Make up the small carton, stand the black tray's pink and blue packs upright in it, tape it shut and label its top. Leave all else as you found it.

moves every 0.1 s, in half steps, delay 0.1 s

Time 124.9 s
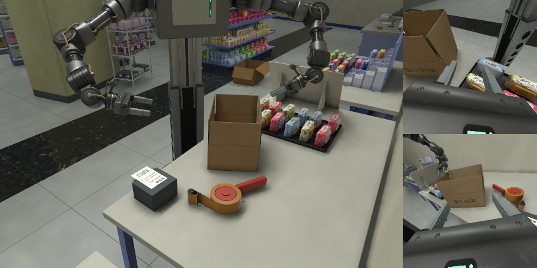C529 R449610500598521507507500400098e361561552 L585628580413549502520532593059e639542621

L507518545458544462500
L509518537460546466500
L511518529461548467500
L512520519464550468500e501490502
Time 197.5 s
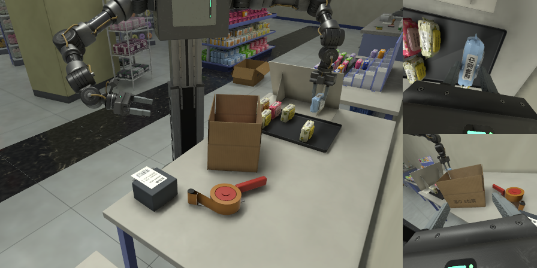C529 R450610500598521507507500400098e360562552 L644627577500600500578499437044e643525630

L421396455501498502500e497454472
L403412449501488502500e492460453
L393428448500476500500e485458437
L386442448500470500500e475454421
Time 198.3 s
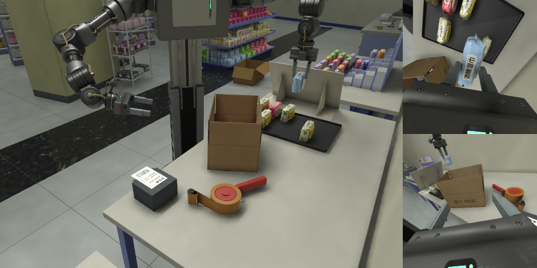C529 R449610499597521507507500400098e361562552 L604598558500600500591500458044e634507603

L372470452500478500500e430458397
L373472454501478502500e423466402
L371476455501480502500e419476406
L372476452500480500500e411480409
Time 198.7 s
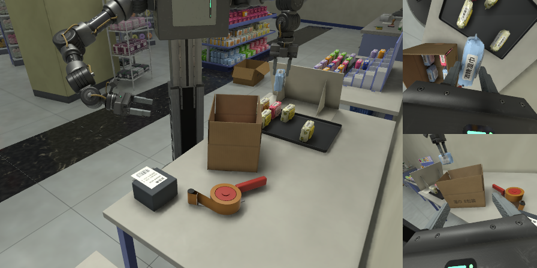C529 R450610499597521507507500400098e361562552 L582593549500600500596500471044e623501587

L370480453498482501500e406484415
L370486453498484501500
L373494454500486500500
L377514453
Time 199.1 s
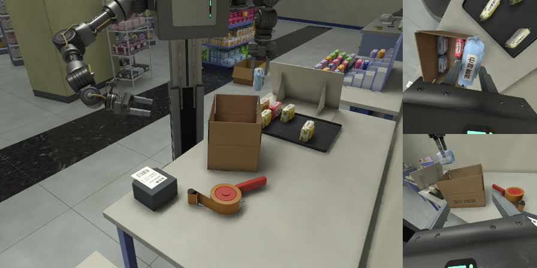C529 R450610499597521507507500400098e361562552 L556590540500600500599500483044e604498570

L389532458
L429534473
L471522487498500501500
L499510498
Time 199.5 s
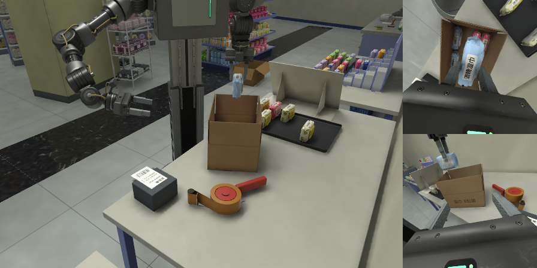C529 R449610499598521507507500400098e361562552 L535594532500600501599500486044e585502557

L507502503
hold
hold
hold
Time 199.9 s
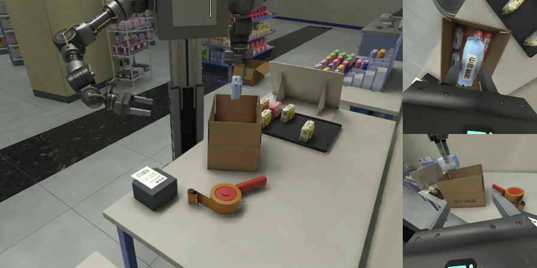C529 R450610500597521507507500400098e361562552 L535596532500600500599500487044e585503557

hold
L499536503
L498576504
L496600505500502500500e486568485
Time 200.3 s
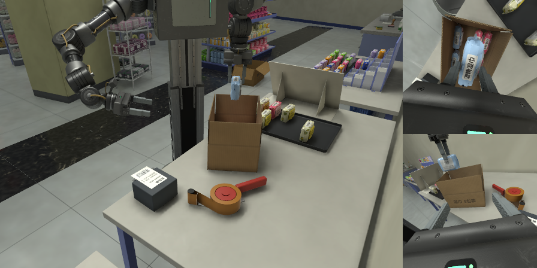C529 R449610499598521507507500400098e361562552 L534597531500600500599500486044e585504557

L495598503e485566488
L493594507e485566491
L490594513e487572494
L486592520e480570494
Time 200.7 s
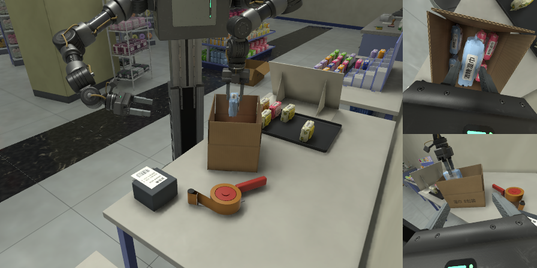C529 R449610499597521507507500400098e361562552 L533618532500600500599500486044e582519554

L484590524
L489578516
L495568508
L498564501
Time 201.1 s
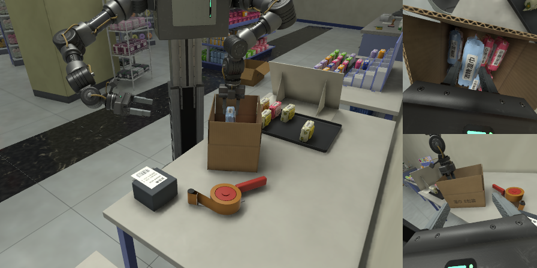C529 R450610499597521507507500400098e361562552 L531637536500600500599500486044e578535554

L498564501
L501558502
L501546502
L500534500
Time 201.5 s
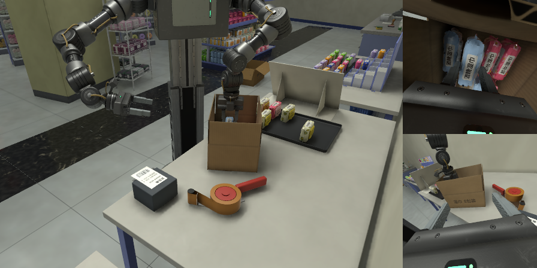C529 R449610499597521507507500400098e361562552 L531649536500600500599500486044e576542554

L498526501500500500510
L500514500500500500506
hold
hold
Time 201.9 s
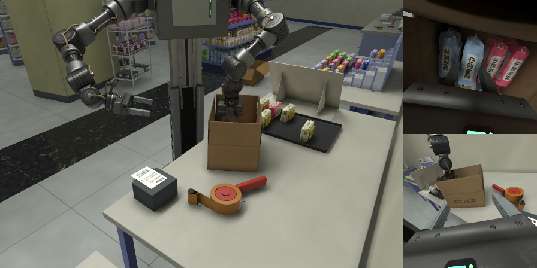C529 R449610499597521507507500400098e361562552 L530655536500600500599500486045e574547555

hold
hold
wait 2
L500472500
L502444499
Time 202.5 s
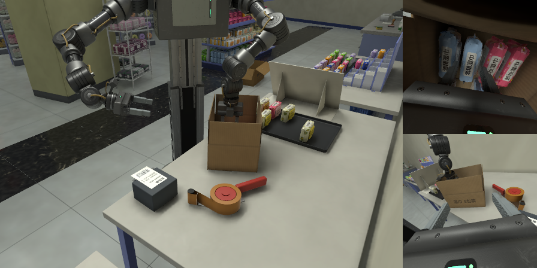C529 R449610499598521507507500400098e361562552 L530654536500600500599500486050e574546555

L503420493
L505414490e513430490
L507410484
L508408483
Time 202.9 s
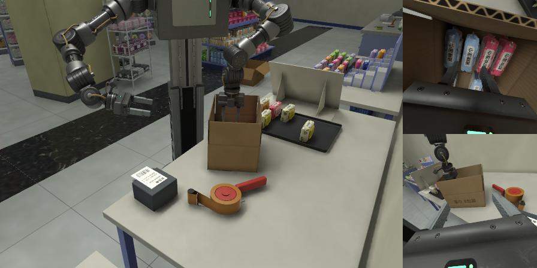C529 R450610500598521507507500400098e361562552 L531641535500600500599500486050e577536554

L507408484
L507410489
L506408491
L510408496500500500510
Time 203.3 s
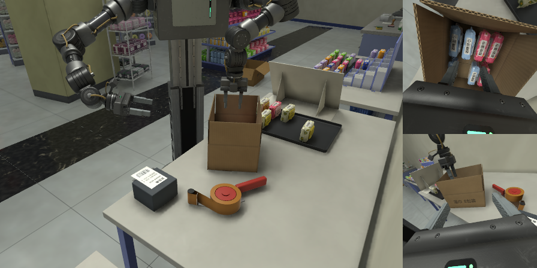C529 R449610499598521507507500400098e361562552 L532622532500600500599500486050e580522553

L523410519
L542416545502496499500
L556446564503474498500e560454533
L559480569502450496500
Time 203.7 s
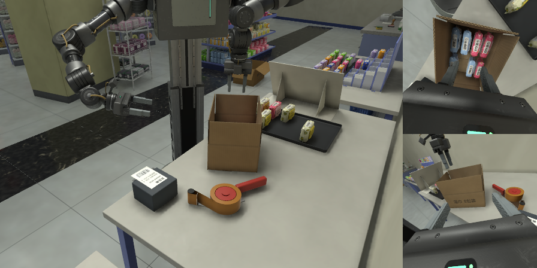C529 R449610499598521507507500400098e361562552 L538603536500600500599500488050e591507559

L560508567503436493500
L555516563503432493500e542504523
L552522562503432493500e534496521
L552522562502430492500e531498521
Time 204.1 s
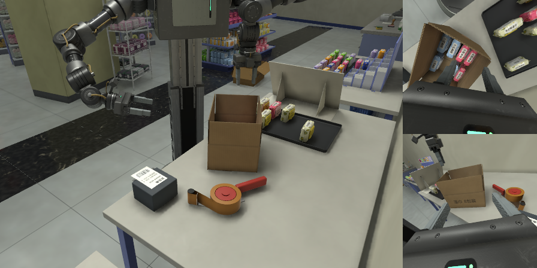C529 R450610500597521507507500400098e361562552 L550604549504600502595496531060e600507564

L553526564502430492500e535512523
L554528561502430492500
L554530561501430490500
L554532561501430490500
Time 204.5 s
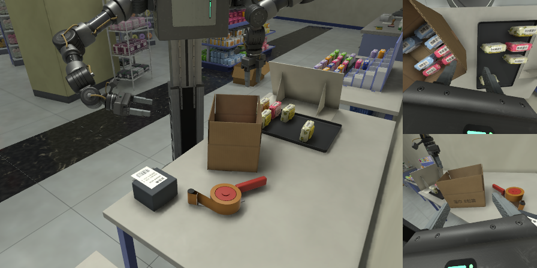C529 R449610500598521507507500400098e360562552 L559608560507600505574492567060e605509568

L551534560500432488500
L550534558500432488500
L551532560499432487500e532524525
L551534560497432488500e531522528
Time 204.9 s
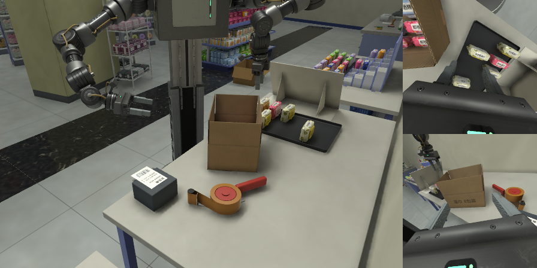C529 R449610499598521507507500400098e360562552 L570616574511599510527487595060e614517574

L551534560497432488500e534530533
L552536562499430487500e538532535
L551536560498432485500
L551536560499432484500
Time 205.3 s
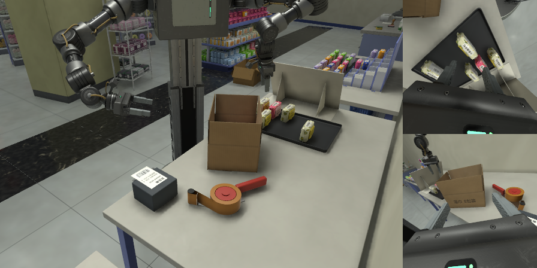C529 R450610500598521507507500400098e361562552 L579622585514598514486488598060e620521580

L549538561499432484500e540542550
L549538561498434482500
L549540561498432482500
L551542560497436483500
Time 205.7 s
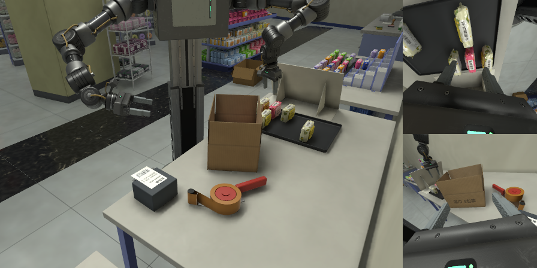C529 R450610500597521507507500400098e360562552 L591631598517596521437494577060e628530591

L557560566498456489500
L559570569499480494500e538552592
L543556551e527544575
L519530523e513530544
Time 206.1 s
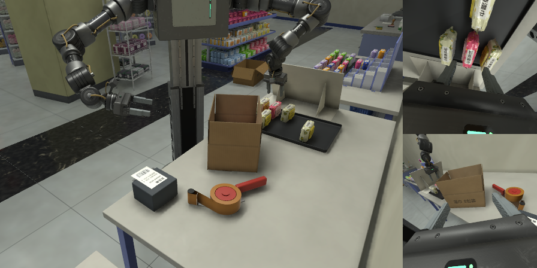C529 R449610499598521507507500400098e360562552 L600641610518595525419500558060e634537603

L504512502
hold
hold
hold
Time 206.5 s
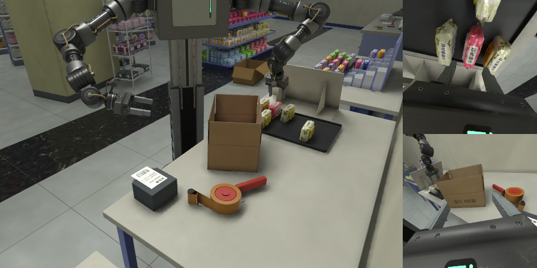C529 R450610500597521507507500400098e361562552 L603645613518595525419500558060e636541609

hold
L500534500500504500500
L501564497500508500500e488550503
L501572497e485558507
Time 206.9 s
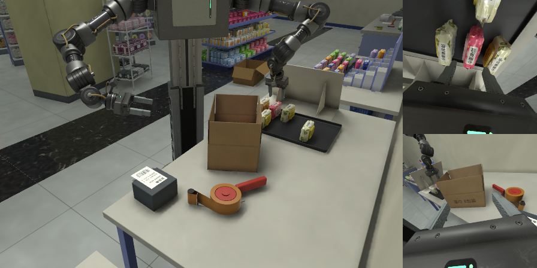C529 R450610500597521507507500400098e361562552 L603647613518595524419500559060e635542609

L502556499500502500495
L500534500
L498514501500500500477
hold
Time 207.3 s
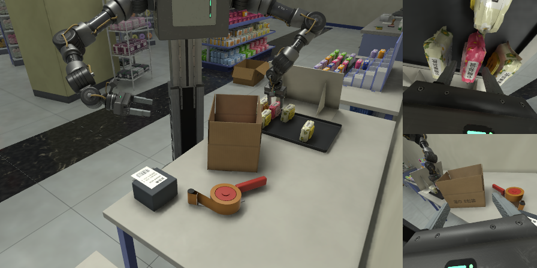C529 R450610499597521507507500400098e361562552 L603659612519595524421500561055e633551609

hold
L500500500
L500500500500500500491
hold
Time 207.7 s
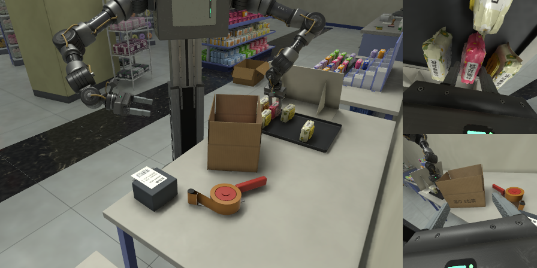C529 R450610500597521507507500400098e361562552 L603659612519595524421500561044e633552609

hold
L500492500
L500480500
L501446502
L500414500
L502386496
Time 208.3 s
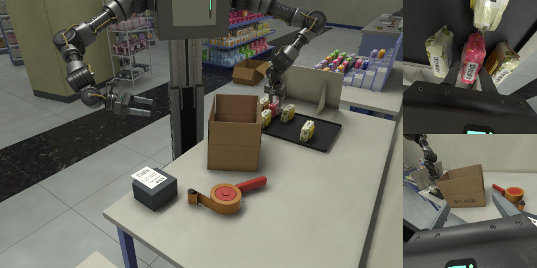C529 R450610499597521507507500400098e361562552 L603655612519595524421500561044e634549610

L506374491501504502500e523420514
L512374481499516506500e518400510
L511386472498532508500e515400509
L508398463495548510500e510408513
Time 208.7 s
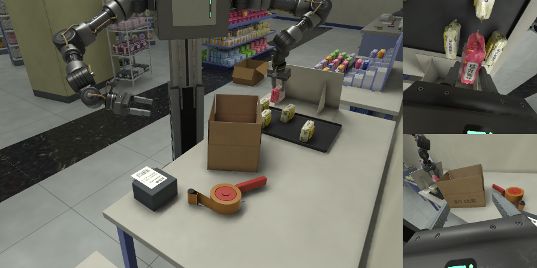C529 R450610500598521507507500400098e361562552 L604628610518596522425499567044e639528614

L502410454494560513500e507422519
L497420445494566513500e500430512
L492430437494568513500e497440507
L484440432495568510500e495450496
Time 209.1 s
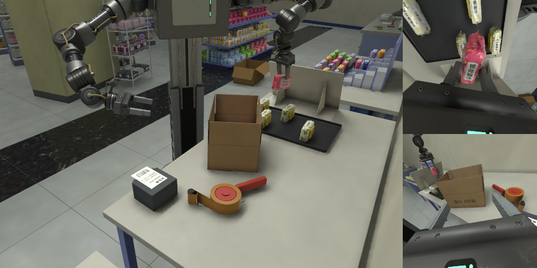C529 R450610500598521507507500400098e361561552 L605612602517598512454497589044e640516616

L477444425494568509500
L468452421494568506500
L462456420494568506500
L454462418494566506500
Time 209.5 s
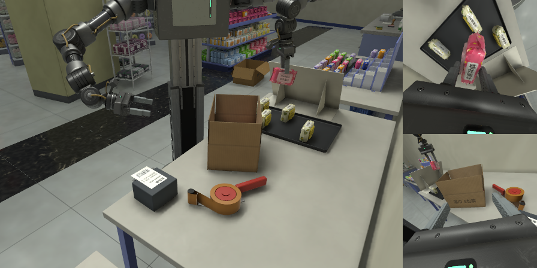C529 R450610500597521507507500400098e361562552 L600600585513599500505499600044e637506611

L445466414493568504500
L436472410492568502500e459472429
L431476411493568500500e455474427
L425478408492568498500e451478424
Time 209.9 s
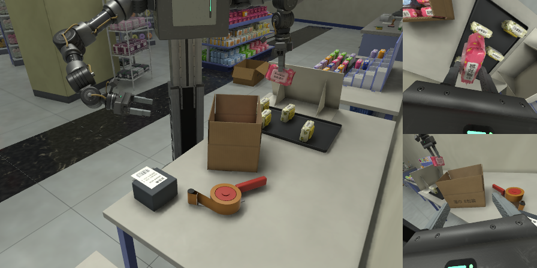C529 R450610500597521507507500400098e361562552 L590594570509599492545503589044e633502602

L417478408492568498500e446484423
L412480406491568496500e437486421
L409482406490568495500e434488423
L407484407490566495500e430492428
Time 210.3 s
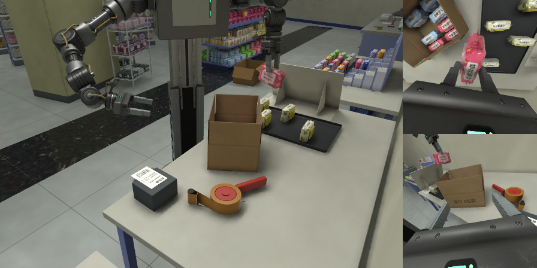C529 R450610499597521507507500400098e361562552 L574590551505598483581506559044e621498586

L404486404487566494500e429492433
L403490407486566492500
L402492405486566492500
L405496406489554493500
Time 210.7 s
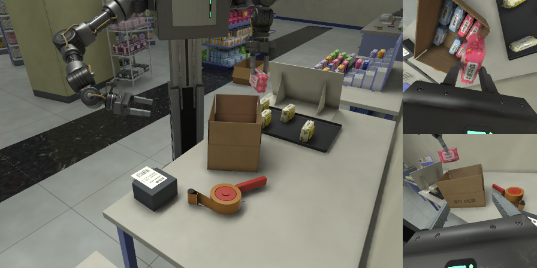C529 R450610499597521507507500400098e361562552 L553588530499596473599504510044e603498569

L407506407491542494500
L415526411495522496500
L426542421497508499500
L454540448
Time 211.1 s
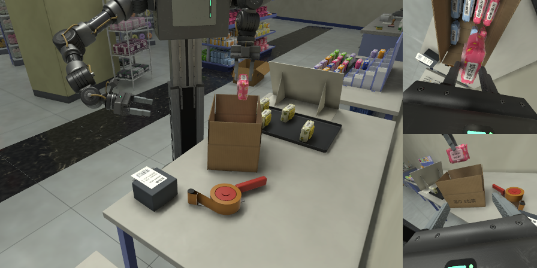C529 R449610499597521507507500400098e361562552 L535591512496595470599500485044e586503558

L484526477
L503510498
hold
hold
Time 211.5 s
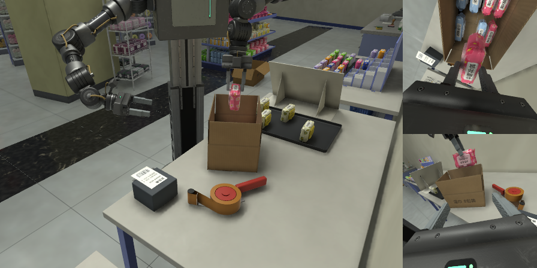C529 R449610499598521507507500400098e361562552 L531596507495595469599500485044e583506556

hold
hold
hold
L500538500
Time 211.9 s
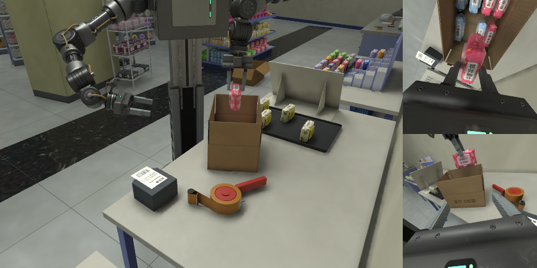C529 R449610499598521507507500400098e361562552 L531596507495595469599500485044e583506556

L498576501
L497598502
L497596499500498500500
L491596496
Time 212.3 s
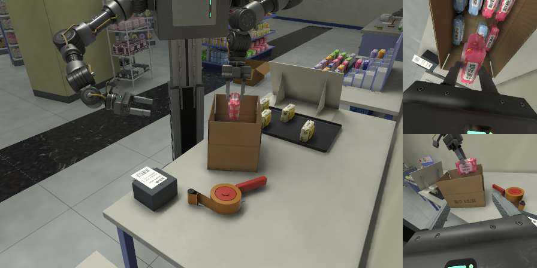C529 R450610500597521507507500400098e361562552 L531608507495595470599500486044e582515554

L487594494
L481590488
L480590486
L484580489
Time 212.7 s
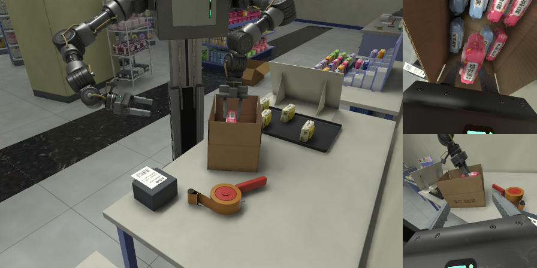C529 R450610499597521507507500400098e361562552 L528627505496595470599500486044e577530553

L492568495
L499562498
L501562502
L501556502
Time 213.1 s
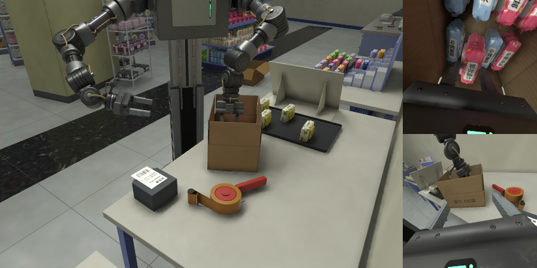C529 R449610499597521507507500400098e361562552 L526644504496595470599500486044e571544553

L501548502
L500536500e489522505
L498526501498500501510e489514502
L499512503499500498506
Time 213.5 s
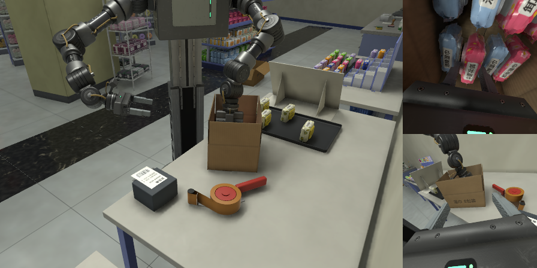C529 R450610499597521507507500400098e361562552 L526653504495595470599500486044e569549554

L499504503
L503502501500500500500
hold
hold
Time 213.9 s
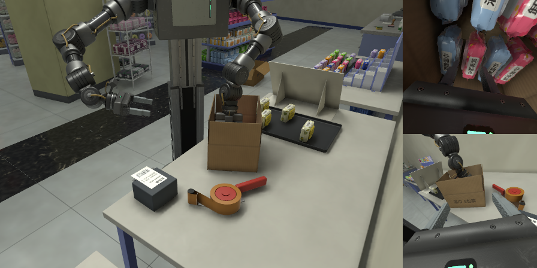C529 R449610500598521507507500400098e361562552 L526654504496595469599500486050e568549554

hold
hold
L500472500
L501444502
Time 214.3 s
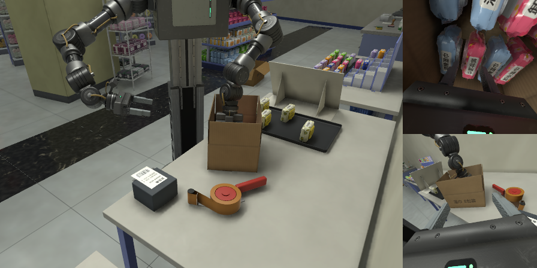C529 R449610500598521507507500400098e361562552 L526653504496595469599500486050e569548554

L505420504
L510414513
L514408515
L512408516
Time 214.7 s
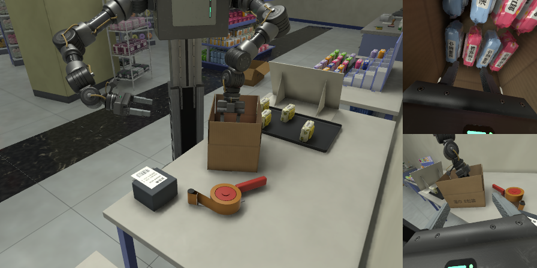C529 R449610499598521507507500400098e361562552 L527638505495595469599500486050e574540553

L510408513
L509408511
L508408509e517428501
L507412507
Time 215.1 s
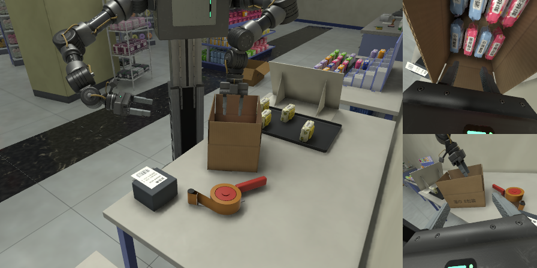C529 R450610499598521507507500400098e361562552 L529620508496595469599500486050e580526554

L505424504
L502442503
L503468501
hold
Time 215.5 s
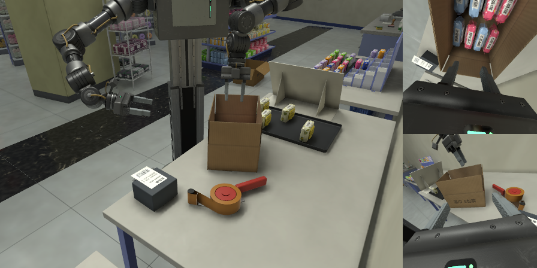C529 R449610500598521507507500400098e361562552 L530605509495595469599500486050e583514555

hold
hold
hold
B502500505
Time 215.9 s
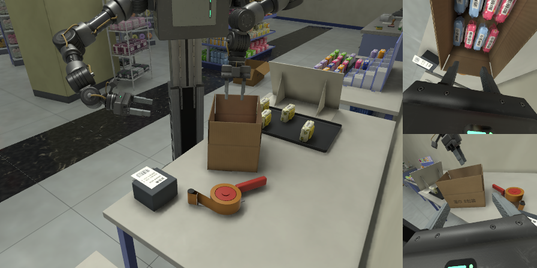C529 R450610499598521507507500400098e361562552 L530606509495595469599500486050e583514555

B506500519
B511500535
R507502496 B513501542
L508504498 B510500535
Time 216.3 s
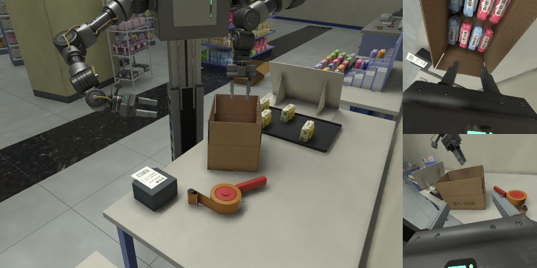C529 R458610495597521513513500401098e365562544 L538605509498595469600500492050e587514557

hold
R494496506 L496496505
hold
hold
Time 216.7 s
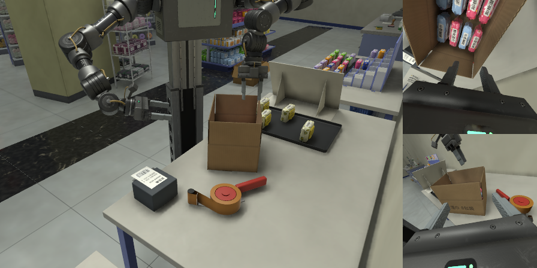C529 R468610492596521518518500402098e373562534 L547606510499595469600501497050e594514562

hold
hold
hold
hold
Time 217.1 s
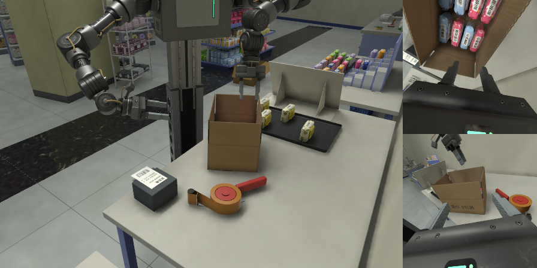C529 R466610492596521517517500402098e372562535 L546606509499595469600500497050e593514561

hold
hold
hold
R543500478486486508460 L505490516501486502540
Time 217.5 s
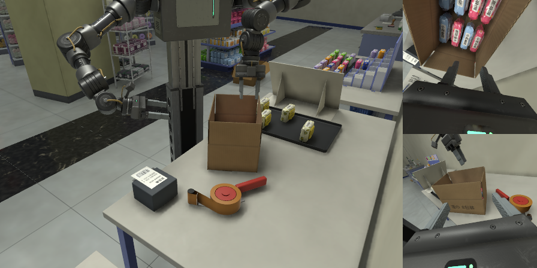C529 R466610492596521517518500402098e372562535 L545605510499595469600500497050e593514561

R584500458473472517460 L506480536504470502540
R607496437464464522460 L507482545505456504540
R602500433465464524500 L509494541506448506540
R597500429464466525460 L507500538506444506531
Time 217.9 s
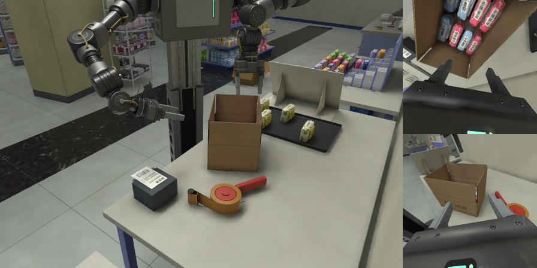C529 R481610484589534529536486408076e388557521 L546603516503596471598502519087e593512562

R595500433461466524460 L502502538507444503500e481484493
R593498441457466526460 L502504541507444503500e476476491
R587498454454464528460 L503504540507444503500e474470492
R580500470452464529470 L503504540506442506500e481474495
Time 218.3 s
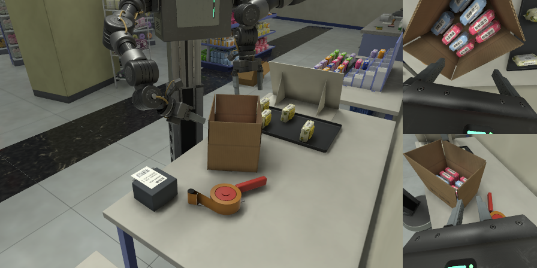C529 R500610471573557537560471425023e425543507 L547603524510597478584504555110e590510560

R573502486454464528500 L503506540506442506500
R563504503453466527500 L503508540508444505500e491498496
R558506514451464528500 L501510539508444505500e489490497
R550506524453466527500 L501510537507444503500e492490498
